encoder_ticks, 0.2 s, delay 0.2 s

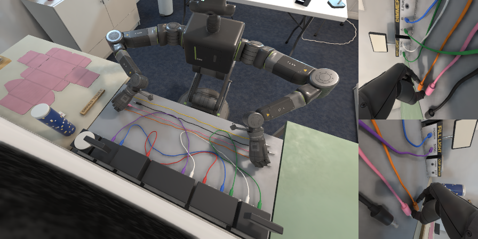R joints 104 61 -99 118 33 -93 46, 538 -376 13, -1 -67 -74, 100 -1 -1, 11, tips 15 29 125, 15 66 125, 6 43 74, -10 40 66, -21 39 60. L joints 124 65 -124 115 36 -79 47, 541 435 13, 0 67 -74, -100 0 0, 11, tips 15 -29 125, 15 -65 125, 6 -44 74, -10 -40 66, -21 -39 60. Torso joints 135. Base. Camera 872 182 789, -44 -22 -87, -40 91 -3
3228,2737,920,3389,2426,989,2572,11,15,29,125,15,66,125,6,43,74,-10,40,66,-21,39,60,3464,2791,635,3359,2459,1151,2587,11,15,-29,125,15,-65,125,6,-44,74,-10,-40,66,-21,-39,60,135,0,0,2048

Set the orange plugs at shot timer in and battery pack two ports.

3228,2737,920,3389,2426,989,2573,0,15,37,125,16,60,125,6,43,74,-10,40,66,-21,40,60,3464,2791,635,3359,2459,1151,2587,0,16,-38,125,16,-57,126,6,-44,74,-10,-41,66,-21,-39,59,134,0,0,2048
